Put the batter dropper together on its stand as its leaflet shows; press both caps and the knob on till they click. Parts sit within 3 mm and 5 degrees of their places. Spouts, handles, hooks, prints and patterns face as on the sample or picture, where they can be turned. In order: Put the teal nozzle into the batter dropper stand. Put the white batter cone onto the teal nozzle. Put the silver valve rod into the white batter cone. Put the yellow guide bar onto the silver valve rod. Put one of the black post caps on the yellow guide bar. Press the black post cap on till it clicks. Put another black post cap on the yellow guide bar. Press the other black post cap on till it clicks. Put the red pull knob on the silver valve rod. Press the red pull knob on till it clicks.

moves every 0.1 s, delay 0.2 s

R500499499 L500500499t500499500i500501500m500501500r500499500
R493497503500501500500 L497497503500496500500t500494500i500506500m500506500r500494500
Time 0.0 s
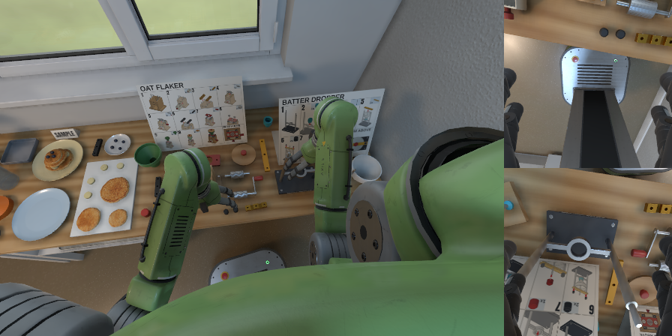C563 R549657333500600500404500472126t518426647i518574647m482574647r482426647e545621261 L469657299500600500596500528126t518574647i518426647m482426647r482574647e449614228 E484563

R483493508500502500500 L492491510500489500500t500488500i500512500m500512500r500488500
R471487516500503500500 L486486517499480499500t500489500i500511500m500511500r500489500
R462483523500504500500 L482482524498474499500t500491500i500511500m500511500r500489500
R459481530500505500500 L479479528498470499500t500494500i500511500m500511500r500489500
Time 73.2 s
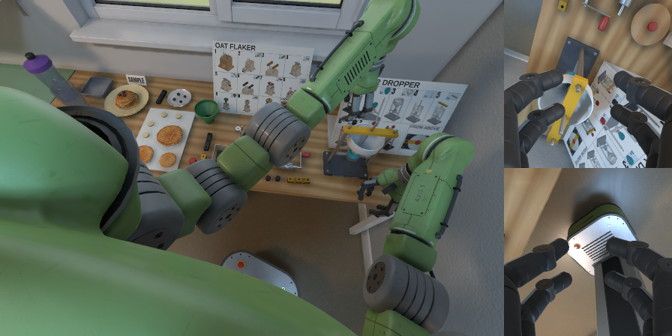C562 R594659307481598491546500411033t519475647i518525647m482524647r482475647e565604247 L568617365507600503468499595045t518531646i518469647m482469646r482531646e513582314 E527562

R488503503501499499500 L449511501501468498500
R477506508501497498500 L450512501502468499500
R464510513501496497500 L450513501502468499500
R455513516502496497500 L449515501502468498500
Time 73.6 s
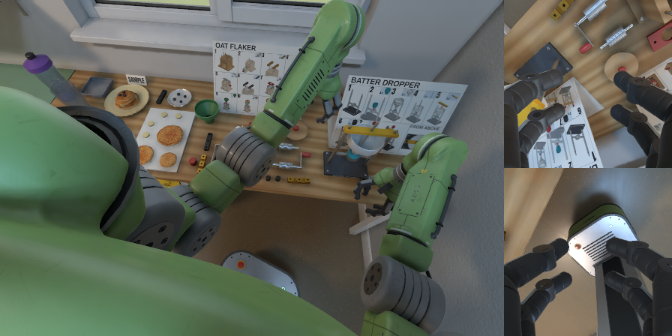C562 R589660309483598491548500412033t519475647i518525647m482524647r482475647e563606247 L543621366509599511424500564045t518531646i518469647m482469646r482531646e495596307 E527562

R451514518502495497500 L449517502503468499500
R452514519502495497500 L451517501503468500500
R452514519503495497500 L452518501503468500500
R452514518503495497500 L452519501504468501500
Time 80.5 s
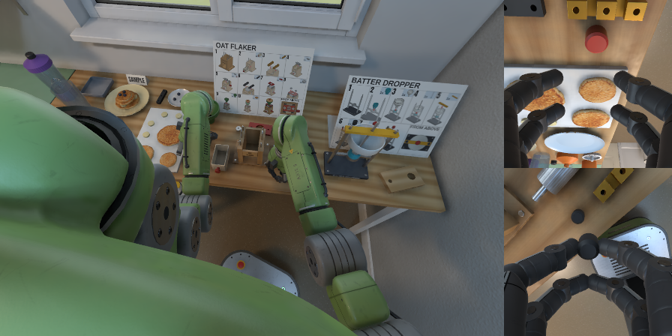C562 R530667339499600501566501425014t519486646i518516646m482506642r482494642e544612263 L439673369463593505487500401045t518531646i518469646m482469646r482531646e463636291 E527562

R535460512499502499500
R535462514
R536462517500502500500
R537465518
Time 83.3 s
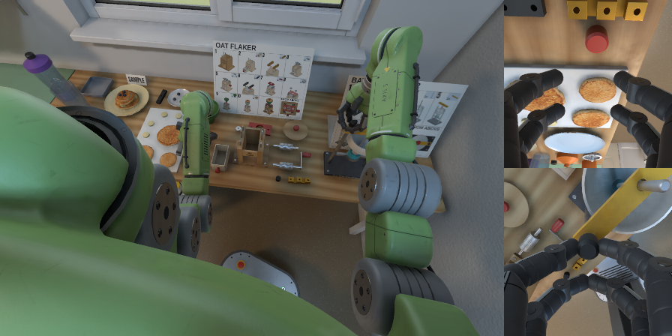C562 R578633361500600500562500421014t519486646i518515646m482506642r482494642e563584287 L438673368463593505487500401045t518531646i518469646m482469646r482531646e463636290 E527562

R500505499
R500505498
R500504498
hold
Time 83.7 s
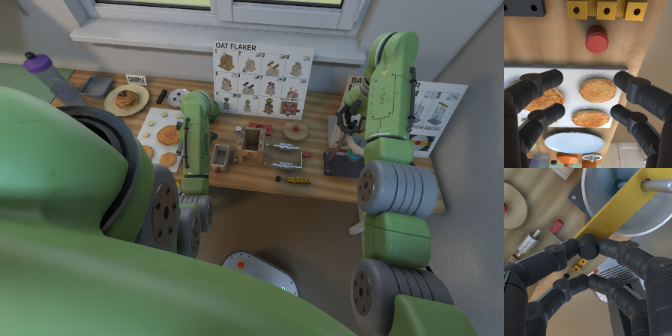C562 R578635361500600500562500421013t519486646i518516646m482506642r482494642e563586287 L438673368463593505487500401045t518531646i518469647m482469646r482531646e463636291 E527562

hold
Rt500508497i500488496m500494498r500506498
Rt500501500i500499500m500499500r500501500
Rt500499500i500501500m500501500r500499500
Rt500498500i500501500m500501500r500499500
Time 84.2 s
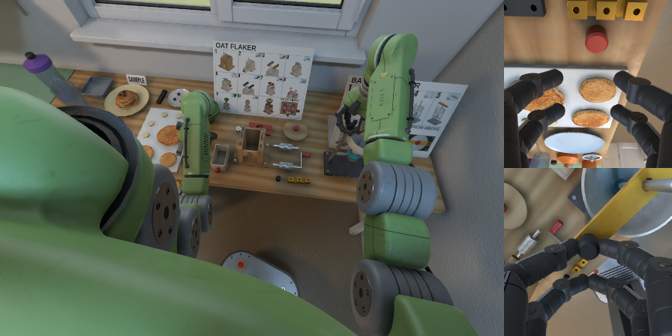C562 R578635362500600500562500421014t519486646i518516646m482506643r482494643e563586287 L438673368463593505487500401045t518531646i518469646m482469646r482531646e463636291 E527562

Rt500498500i500501500m500502500r500498500
Rt500497500i500502500m500503500r500498500
Rt500495500i500505500m500508501r500492501
Rm500510502r500490502
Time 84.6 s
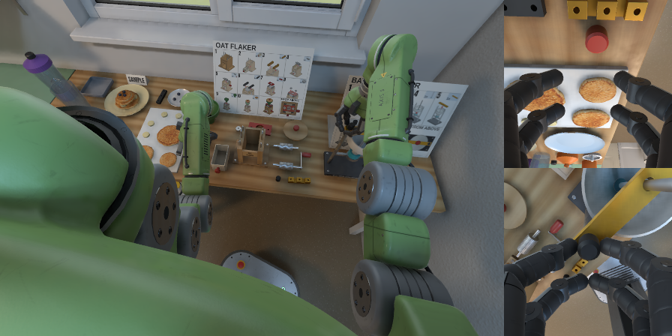C562 R578636362500600500562500421020t519483647i518519646m482508643r482492643e563586286 L438673368463593505487500401045t518531646i518469646m482469646r482531646e463636291 E527562

Ri500502500m500509503r500490503
Ri500499500m500507502
R501494498i500499500r500496501
R501487498
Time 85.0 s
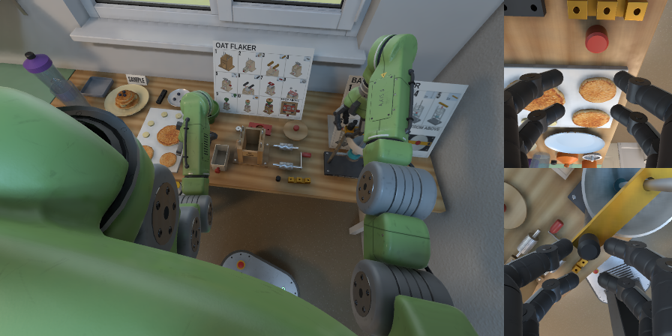C562 R578636361500600500562500421027t519479646i518522646m482519646r482481646e563586286 L438673368463593505487500401045t518531646i518469646m482469646r482531646e463636291 E527562

R503484495
R507487490
R509494487
R507502488
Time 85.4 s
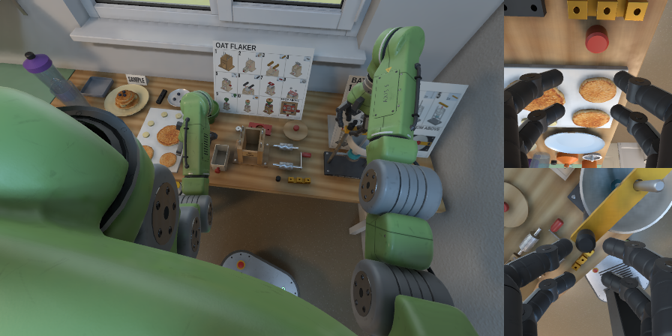C562 R580630360500600500562500421027t519479646i518522646m482521646r482479646e564584285 L438673368463593505487500401045t518531646i518469646m482469646r482531646e463636290 E527562

R505507492
R502510496
R501515498
R501520498m500501501
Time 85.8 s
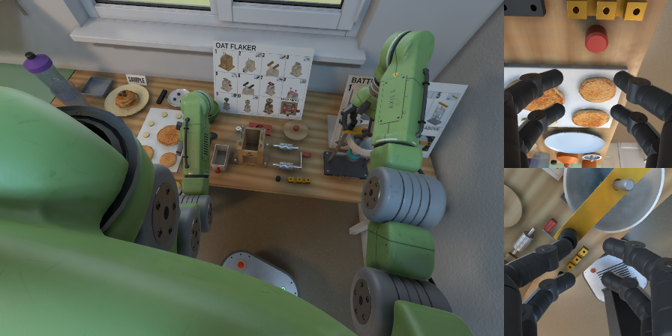C562 R582631357500600501562501421027t518478646i518522646m482521646r482479646e565585283 L439673369463593505487500401045t518531646i518469646m482469646r482531646e463636291 E527562

R502524497
R503525496t500498502
R503526495t500496504
R503525495495501501500t500495505
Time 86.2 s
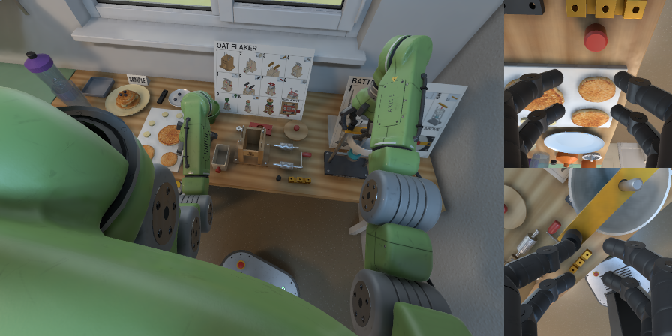C562 R582632359501600504562503422024t518482644i518522646m482522647r482479646e566588284 L439673369463593505487501401045t518531646i518469647m482469646r482531646e464636292 E527562

Rt501494505
Rt501494505
Rt501493506
R503521496t501489506i500503501m500502500r500497501
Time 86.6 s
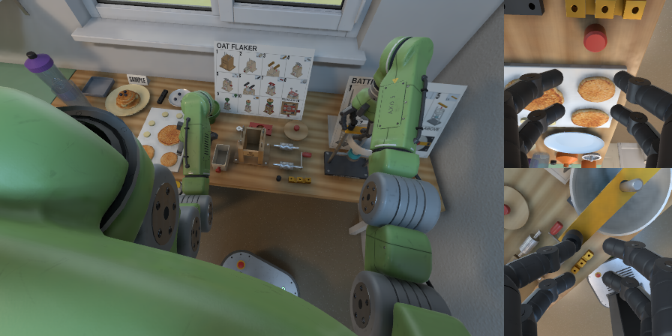C562 R582632359500600506562505422024t518482644i518522646m482522647r482479646e566589283 L439673369463593505487501401045t518531646i518469647m482469646r482531646e464636292 E527562

R502514497t501487506
R500503498495501500500t501487505i500502500r500497500
R497490499499501500500t501487504
R488480497501501500500t501488503
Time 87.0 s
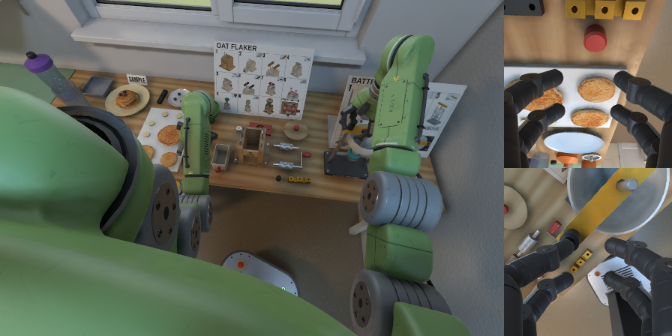C562 R582631358500600504561503421030t518478647i518524647m482524647r482476647e565587283 L439673369463593505487500401045t518531646i518469647m482469646r482531646e463636292 E527562

R475477490501502500500t500501499
R463488483499502500500t500507497
R457503482498503500500
R457518483498503500500t500504498
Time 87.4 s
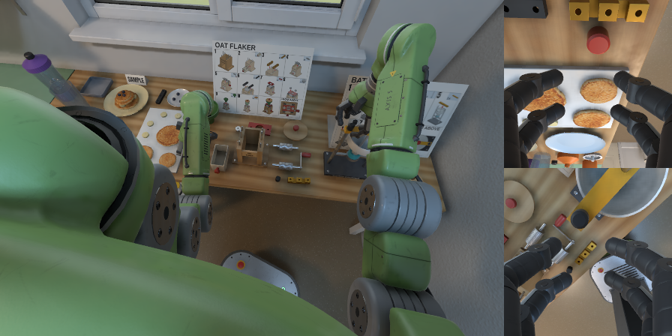C562 R571625354500600506559504420037t519472649i518524647m482524647r482476646e560586277 L438673368463593505487500401045t518531646i518469646m482469646r482531646e463636290 E527562

R461529486498503501500
R465535488499504501500
R468538489499504501500
R471540489499503501500
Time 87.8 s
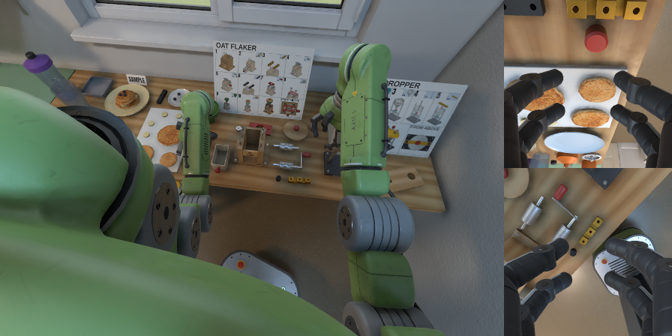C562 R556634349500600503556503417033t519475647i518524647m482524647r482476646e554592274 L439673369463593505487500401045t518531646i518469646m482469646r482531646e463636291 E527562

R473542490499503501500
R474543492499503500500
R475543493499503500500
R476544494500503501500
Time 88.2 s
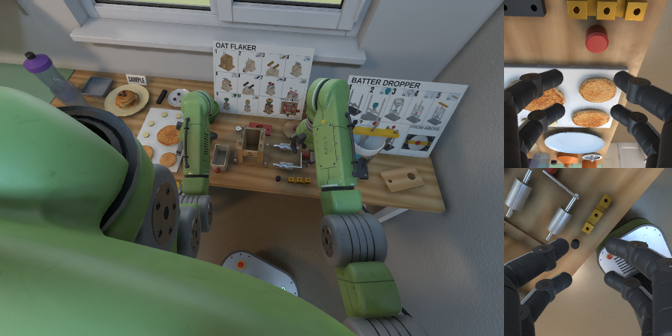C562 R542654345500600501551501414033t519476647i518524647m482524647r482476646e547607269 L439673369463593505487500401045t518531646i518469646m482469646r482531646e463636291 E527562

R476544495500503501500
R476542497500503501500
R477540499
R480534500
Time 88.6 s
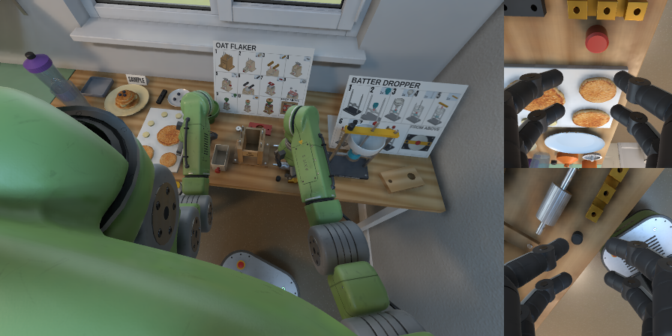C562 R531674343500600500547500412033t519476647i518524647m482524647r482476646e544615267 L439673369463593505487500401045t518531646i518469646m482469646r482531646e463636291 E527562

R485523500500500500500
R492512500
R497504500
hold
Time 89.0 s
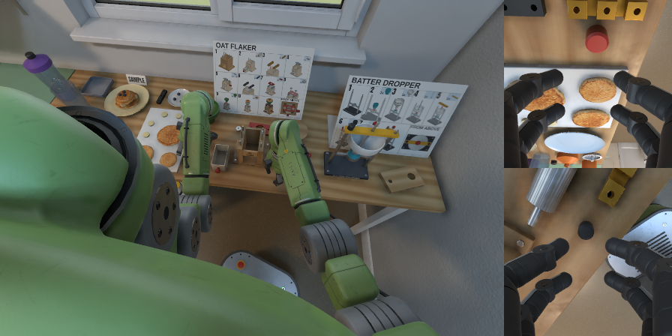C562 R524685344500600499546499411033t519476647i518524647m482524647r482476646e541617269 L439673368463593505487500401045t518531646i518469646m482469646r482531646e463636291 E527562

hold
hold
R501508499501500500500
R501516499
R501520499
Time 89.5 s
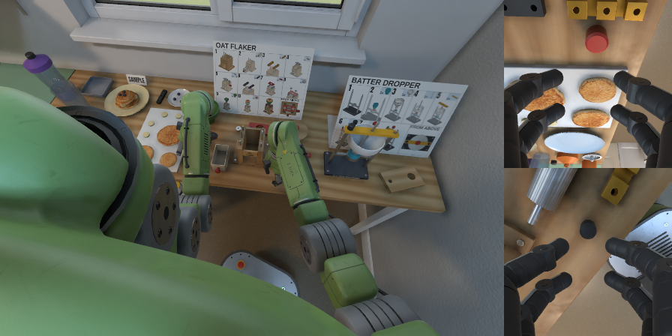C562 R524685344500600500546500411033t519476647i518524647m482524647r482476646e541617269 L439673369463593505487500401045t518531646i518469647m482469646r482531646e463636291 E527562

R501519499
R501516498
R501510499
R501505499
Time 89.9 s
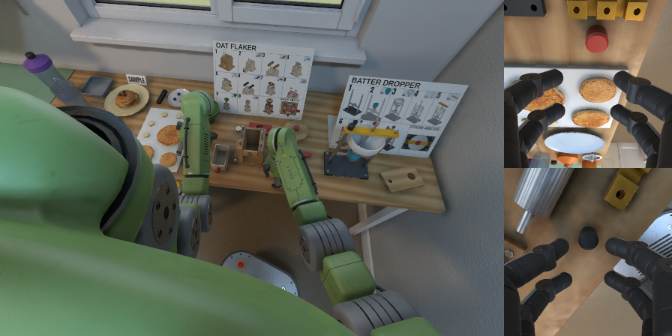C562 R524694344500600500546500411033t519476647i518524647m482524647r482476646e541619269 L439673368463593505487500401045t518531646i518469646m482469646r482531646e463636291 E527562

hold
hold
hold
Rt500506500i500494500m500493500r500505500
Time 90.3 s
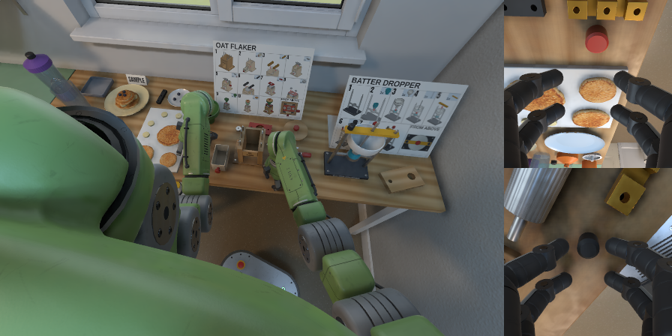C562 R524696344500600500546500411033t519476647i518524647m482524647r482476646e541620270 L439673368463593505487500401045t518531646i518469646m482469646r482531646e463636291 E527562

Rt500512500i500489500m500488500r500511500
Rt500512500i500488500m500488500r500512500
Rt500506500i500495500m500494500r500505500
Rt500500499i500500499m500497499r500505500
Rt500508497i500489496m500492496r500507497
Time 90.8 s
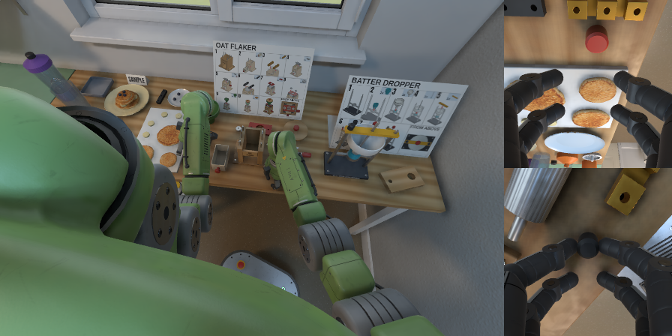C562 R524696344500600500546500411016t519485648i518517648m482513647r482486647e541620269 L439673369463593505487500401045t518531646i518469646m482469646r482531646e463636291 E527562

Rt500513494i500481492m500484492r500514493
Rt500518492i500475488m500480489r500519490
Ri500475488m500485492
Rr500514493
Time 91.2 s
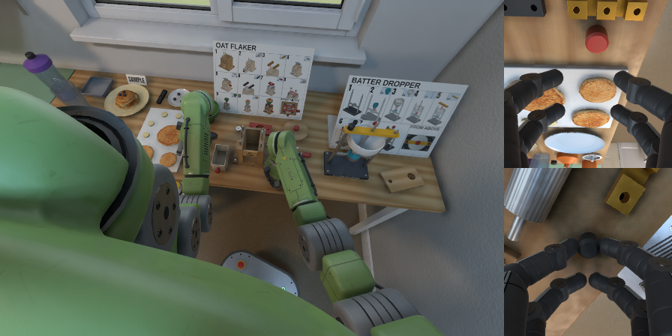C562 R524696344500600500546500411014t519486647i518516647m482506644r482492644e541620269 L439673369463593505487500401045t518531646i518469646m482469646r482531646e463636291 E527562

hold
hold
R501488498501499500500
R502476498500497500500
R508464498500494500500e504490497 Le500501501
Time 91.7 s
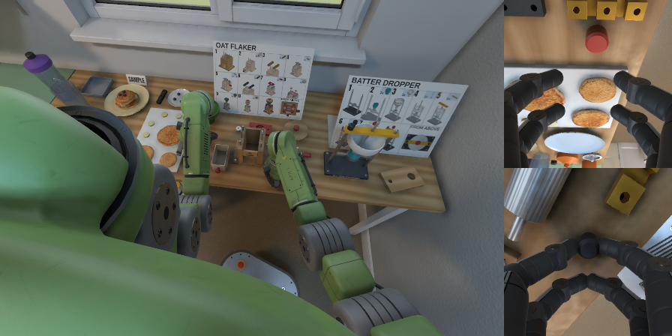C562 R524696344500600500546500411013t519486647i518516646m482504643r482493643e541620269 L439673368463593505487500401045t518531646i518469646m482469646r482531646e463636291 E527562

R516455497500492500500
R524453495500490500500
R531457495499490500500
R536460495499490500500
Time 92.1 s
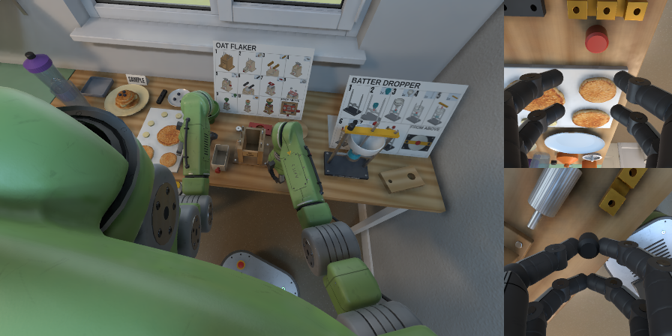C562 R529679343500600501555501416013t519486647i518516646m482504643r482493643e544616266 L439673368463593505487500401045t518531646i518469647m482469646r482531646e463636291 E527562

R540463495499490500500
R542467494499490499500
R544469494499490499500
R546470495499489500500
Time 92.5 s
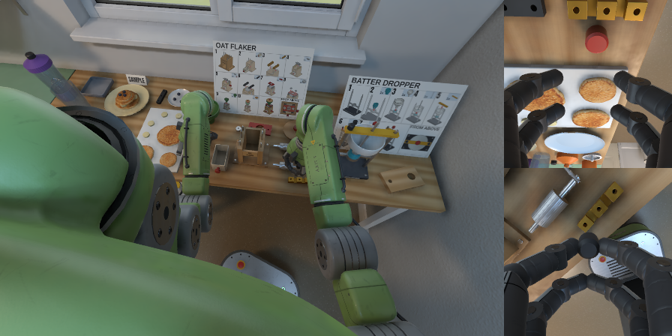C562 R545662342499600501567501426013t519486647i518516646m482504643r482493643e550610264 L439673369463593505487500401045t518531646i518469646m482469646r482531646e463636291 E527562

R547472495500489500500
R548473495500490499500
R548473495499490499500
R547474496499490499500
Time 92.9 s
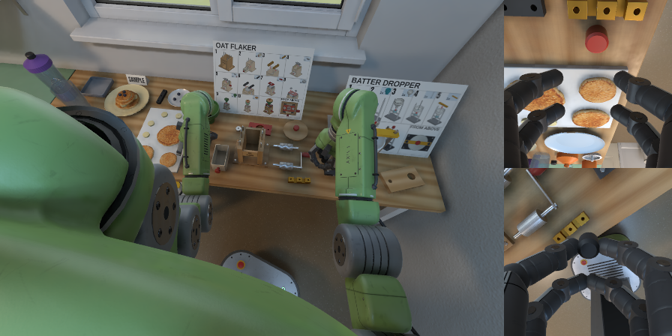C562 R564650340499600501578502437013t519486647i518516646m482504643r482493643e557603264 L439673369463593505487500401045t518531646i518469646m482469646r482531646e463636291 E527562

R548475498500490499500
R548475500500490500500
R548475502500490500500
R548477507500491499500
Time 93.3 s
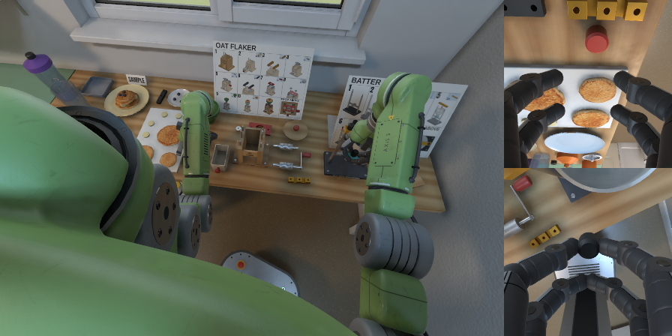C562 R585639339499600500586501450013t519486647i518516646m482504643r482493643e565593267 L439673369463593505487500401045t518531646i518469646m482469646r482531646e463636291 E527562

R546480513500492499500
R540486520500495499500
R534492525501498499500
R523496522
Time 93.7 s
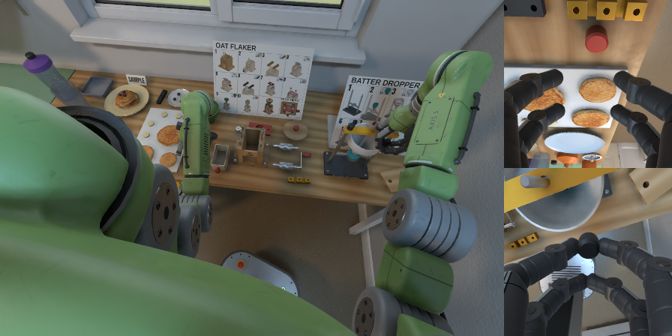C562 R606630344499600500592501461013t519486647i518516646m482504643r482493643e576582277 L438673369463593505487500401045t518531646i518469646m482469646r482531646e463636291 E527562

R512499516
R505500507
hold
R499499499
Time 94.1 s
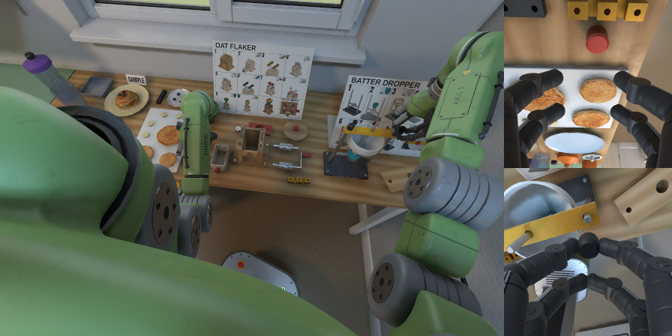C562 R614628352500600500593500462013t519486647i518516646m482504643r482493643e581578283 L438673368463593505487500401045t518531646i518469647m482469646r482531646e462636290 E527562

hold
hold
R500501501
R501502502
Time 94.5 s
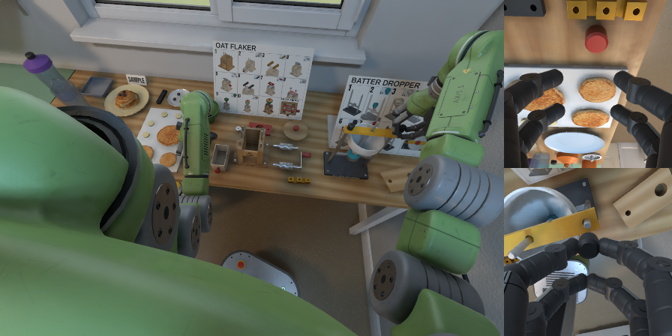C562 R615628353500600500592500462013t519486647i518516646m482504643r482493643e581578284 L438673368463593505487500401045t518531646i518469647m482469646r482531646e463636291 E527562

R501503503
R501503503 L500499499
R501502503
R500503502
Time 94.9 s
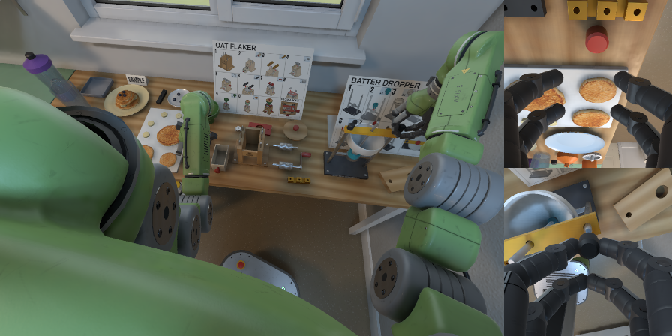C562 R615630354500600500592500462013t519486647i518516646m482504643r482493643e581578285 L438673368463593505487500401045t518531646i518469646m482469646r482531646e463636291 E527562

R500504501
R500504500
R500504499
R500505498
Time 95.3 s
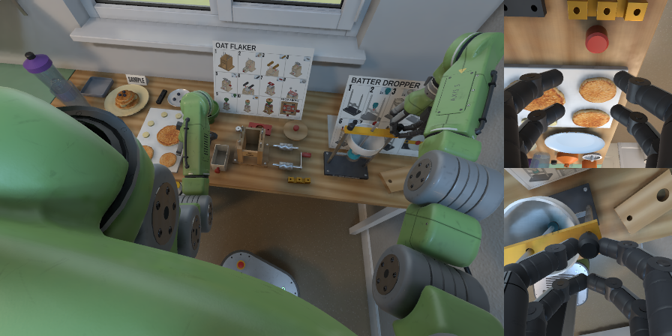C562 R615631355500600500592500462013t519486647i518516646m482504643r482493643e582579286 L438673368463593505487500401045t518531646i518469646m482469646r482531646e463636291 E527562

R500505498
R500506498
R499505499
R499504499
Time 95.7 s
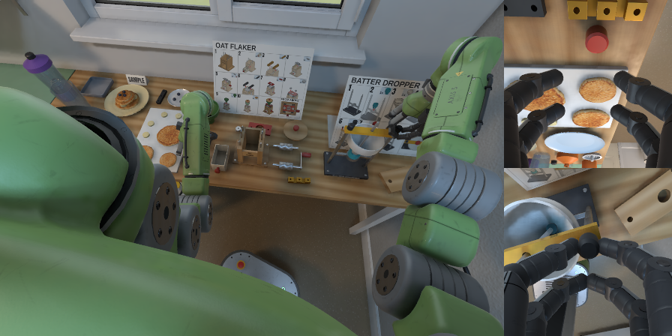C562 R615633355500600500592500462013t519486647i518516646m482504643r482493643e582580286 L438673368463593505487500401045t518531646i518469646m482469646r482531646e463636291 E527562

hold
hold
Rt500513495i500481493m500489495r500510495
Rt500504498i500493498m500496498r500504498
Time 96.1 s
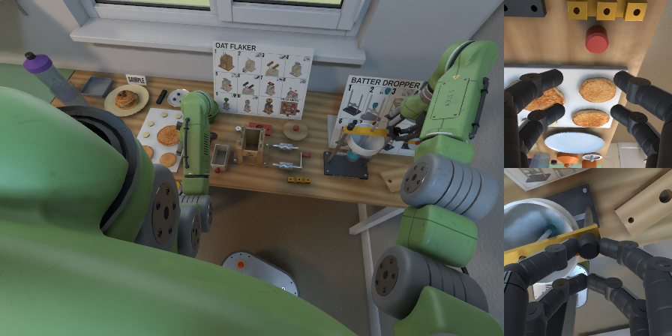C562 R615635356500600501592500462013t519486646i518516646m482504643r482493643e582581286 L438673369463593505487500401045t518531646i518469646m482469646r482531646e463636291 E527562

Rt500499500i500501500m500501500r500499500
Rm500501500r500499500
Rt500498500i500501500m500502500r500499500
Rt500497500i500501500m500502500r500498500
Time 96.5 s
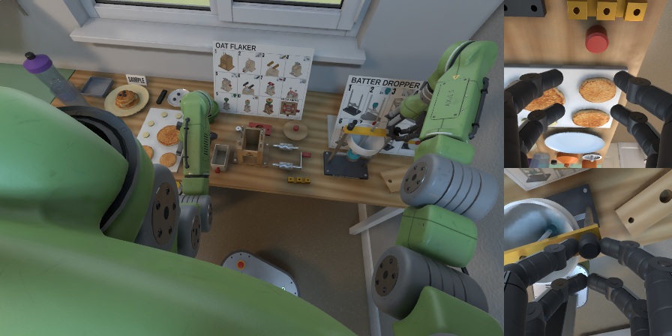C562 R615635356500600501592500462017t519485647i518518647m482506643r482492644e582581286 L438673369463593505487500401045t518531646i518469646m482469646r482531646e463636291 E527562

R500500498t500494500i500505500m500508501r500494501
Ri500506499m500511502r500491502
Ri500504499m500511502r500491502
Ri500499500m500508502r500493502
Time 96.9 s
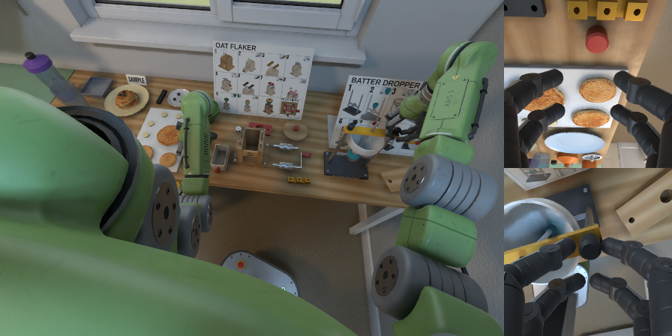C562 R615636355500600500592500462025t519481647i518521647m482511644r482488644e581581286 L438673368463593505487500401045t518531646i518469646m482469646r482531646e463636291 E527562

R500498499
R500491499m500503501r500497501
R501484498
R507485495
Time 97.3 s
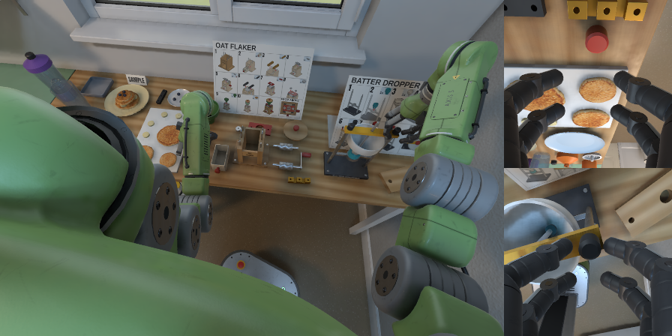C562 R615635356500600500592500462027t519479647i518522647m482520646r482480646e582581286 L438673368463593505487500401045t518531646i518469646m482469646r482531646e463636291 E527562

R513490492e508497501
R513499492e508502500
R509506494e506504501
R504509497e503506501 Le500499502
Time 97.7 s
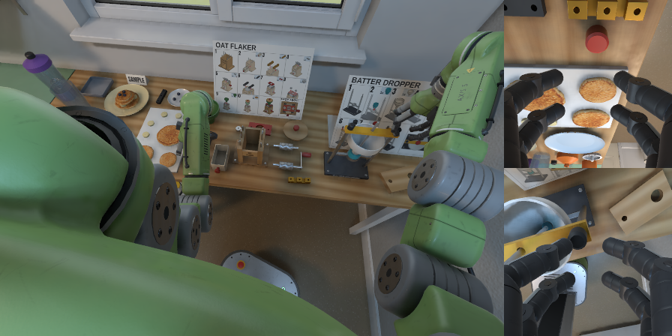C562 R620630354500600501592500462027t519479647i518521647m482521646r482479647e584578285 L438673368463593505487500401045t518531646i518469646m482469646r482531646e463636291 E527562

R501512498
R501518497499500500500
R502522497t500499501
R503524497
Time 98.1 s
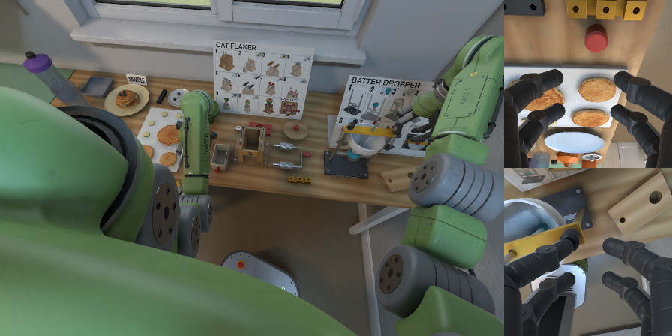C562 R621631354500600503593501462026t518479645i518521647m482521646r482479647e586580286 L439673369463593505487500401045t518531646i518469646m482469646r482531646e464636292 E527562

R503526497
R504526496t501497504
Rt501496504
Rt501495505
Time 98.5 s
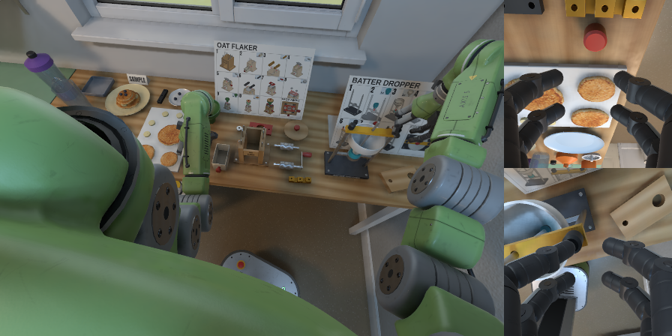C562 R621632356499600505593503463024t518481644i518521647m482521646r482479647e587582286 L440673370463593505487501401045t518531646i518469646m482469646r482531646e465636293 E527562

Rt501495505
R504524497t501494505
R502518497t502494505
R500510498t502494505 L503502502
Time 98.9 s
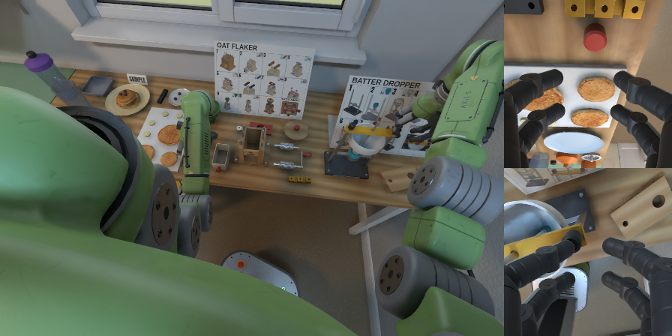C562 R622632356499600505593503463025t518480645i518521647m482521646r482479647e587582286 L440673369463593505487501401045t518531646i518469646m482469646r482531646e465636293 E527562

R498497498498500500500 L500511500
R496484495501499500500t501494503 L497520497
R490476483 L495522495
R482477467t499502498 L494518493500500500500
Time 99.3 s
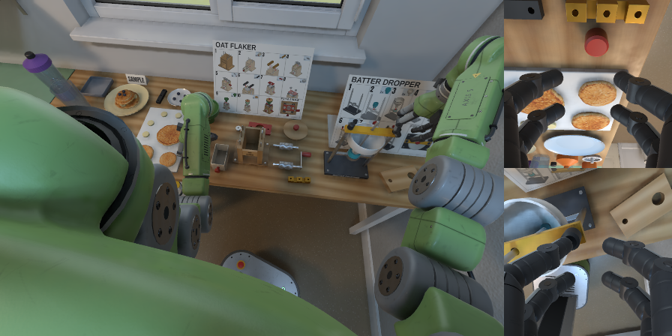C562 R619628353498600505593504463030t519475650i518521647m482521646r482479647e583580283 L437677368463593505487500401045t518531646i518469646m482469646r482531646e462637289 E527562

R477491457t499504497 L496510494
R476506455e480513463
R477520458e479517463
R479528463e481523466
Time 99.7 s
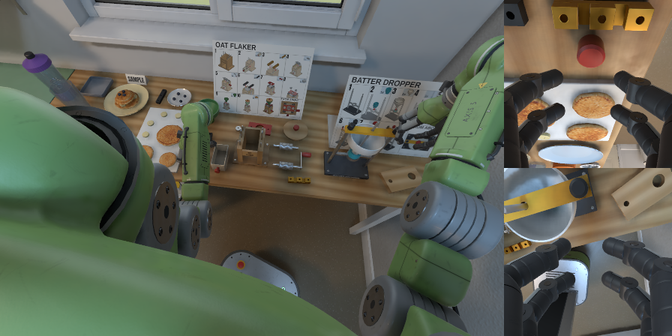C562 R611625338499600506593503463027t518478647i518521647m482521646r482479647e576585269 L437683367463593504487500401045t518531646i518469646m482469646r482531646e463638288 E527562

R480535466e482529468 Le500502502
R481537467e483532469 L500499500e500499501
R481537468 Le500497501
R481537468
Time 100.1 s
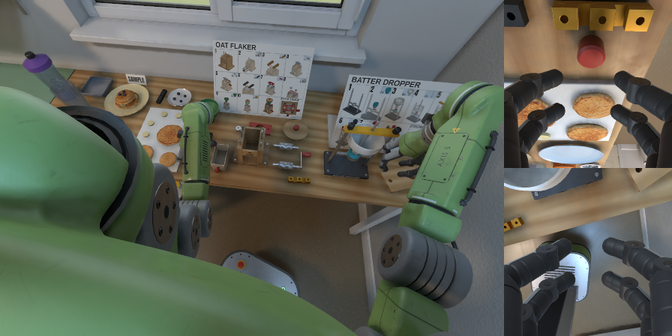C562 R603636325499600506593503463027t518478647i518521647m482521646r482479647e569593257 L436683367463593505487500401045t518531646i518469646m482469646r482531646e462638288 E527562

R482535469
R484533471
R488525477
R493516485
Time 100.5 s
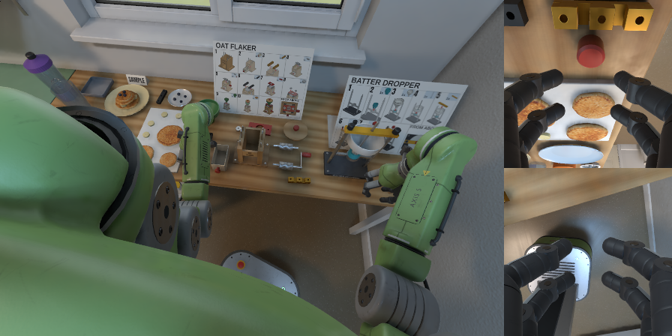C562 R595652312499600505593503463027t518478647i518521647m482521646r482479647e562605243 L437683367463593505487500401045t518531646i518469646m482469646r482531646e463637288 E527562

R497507492
R499502497
hold
R500500499
